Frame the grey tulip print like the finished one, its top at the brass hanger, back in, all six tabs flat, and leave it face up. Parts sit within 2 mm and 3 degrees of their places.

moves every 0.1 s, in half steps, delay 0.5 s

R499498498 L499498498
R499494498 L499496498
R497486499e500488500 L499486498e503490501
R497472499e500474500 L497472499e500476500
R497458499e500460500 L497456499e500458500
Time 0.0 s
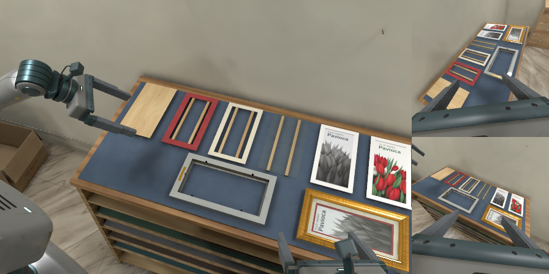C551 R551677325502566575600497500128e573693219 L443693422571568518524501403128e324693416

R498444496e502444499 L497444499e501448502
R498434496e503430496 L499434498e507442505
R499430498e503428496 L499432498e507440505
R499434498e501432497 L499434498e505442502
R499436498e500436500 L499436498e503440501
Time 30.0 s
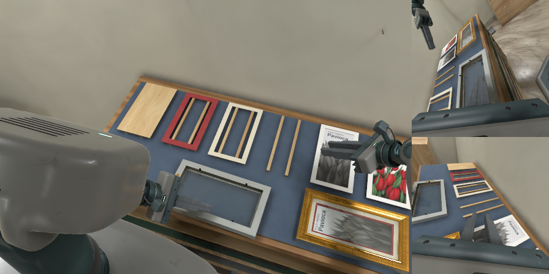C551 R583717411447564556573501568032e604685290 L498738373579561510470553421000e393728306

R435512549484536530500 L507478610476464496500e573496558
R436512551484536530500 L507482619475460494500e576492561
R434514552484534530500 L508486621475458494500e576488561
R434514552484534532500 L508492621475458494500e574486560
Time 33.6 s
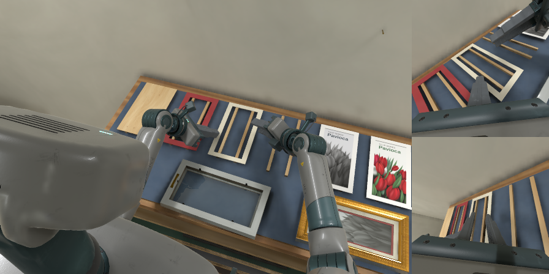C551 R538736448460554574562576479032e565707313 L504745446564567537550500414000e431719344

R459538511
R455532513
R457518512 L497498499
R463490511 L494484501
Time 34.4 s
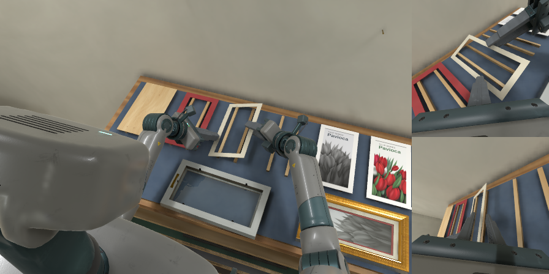C551 R532741450459553574562576479032e560708315 L504749447564567538551500414000e430719343

R489476501 L434436521e467492534
L446454517
hold
hold
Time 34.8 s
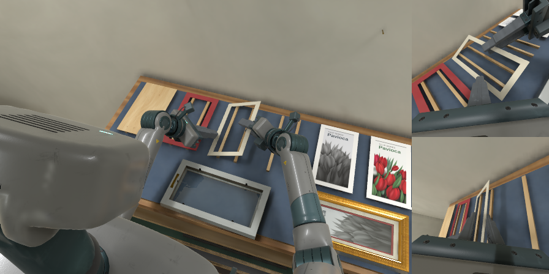C551 R527739452460554574562576479029e558708317 L502745447564567537551500414000e430719344

R499496498500500500486
hold
hold
R499498498
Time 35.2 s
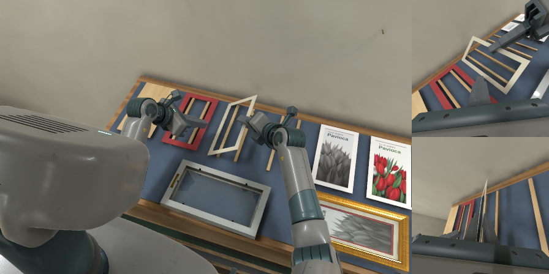C551 R525734453460554574562576479014e557707318 L493735450564567538551500414000e425718348

hold
hold
hold
hold
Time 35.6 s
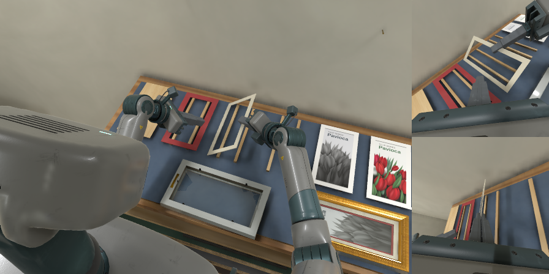C551 R525734453460554574562576479001e557707318 L491734451564567537550500414000e425718349

R501498497
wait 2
R500476496503496496500 L493494499500502500500
R497454495505492491500 L486492498502504499500
R496428493508486485500 L470484497502508499500
R495416489510482480500 L457480494502514499500
R494416483512478474500 L443472492501518497500
R490426474513474472500 L432468493501522497500e442490533
R486440462514472469500 L424464490501524497500e439486534
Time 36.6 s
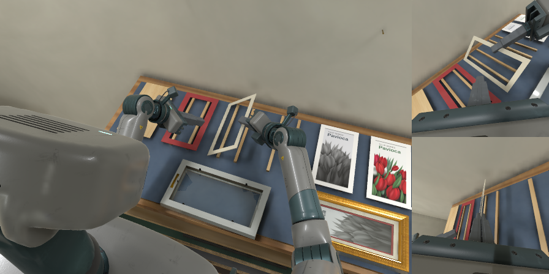C551 R525734453460554574562575479001e558707318 L491734451564567537550500414000e424718349

R481448452516468468500 L421462489501526497500e438484537
R480454441516468465500 L421462489501524497500
R475460434516466465500 L424462490499524498500
R476466432518466464500 L429466492500522500500
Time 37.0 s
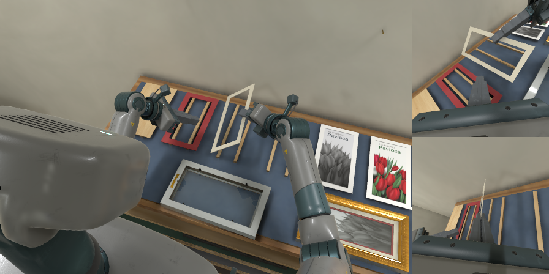C551 R525722452459554573571570488001e563704320 L486732450566567534545500411000e419718351

R474470428518466464500 L434468492500522500500
R473474426518466464500 L438472492502520499500e456478528
R475476425516466465500 L443472492501518497500
R473482426516466465500 L450474493501516497500
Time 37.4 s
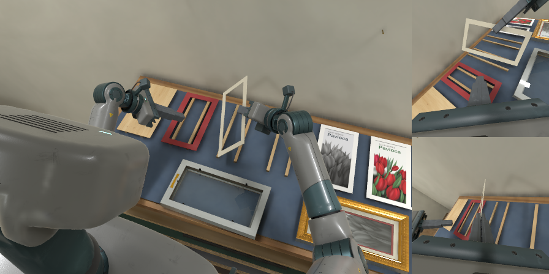C551 R522714445457556571582556505001e569701318 L474726449571565525533500406000e409716356

R473486426516466463500 L457478494499514498500
R474492428517468463500 L464484495500510500500
R474494428518468464500 L474488497500508500500
R475498425518468464500 L485492496
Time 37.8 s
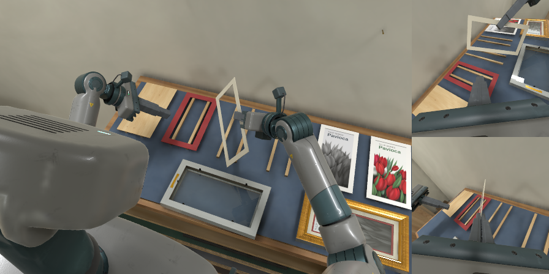C551 R518709435456558569589538525001e577699314 L463722448574565517522500402000e400713360

R474500424518466464500
R476500423517466463500
R473502422517468463500
R473502422516468463500
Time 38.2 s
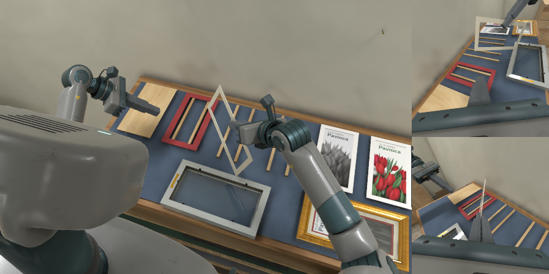C551 R514707424456561566588517544001e583697310 L456718448576564511514500401000e394710363

R473504422516468465500
R474506424516466463500
R474506424516466463500
R477508429516466463500
